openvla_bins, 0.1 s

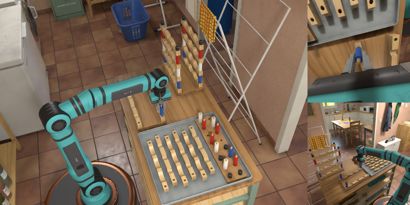R 43 32 1847, 8 70 71, -96 25 -14, 21. Base. Camera 2300, -8 -70 -71

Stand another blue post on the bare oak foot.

128 130 130 128 128 128 0 128 128 128
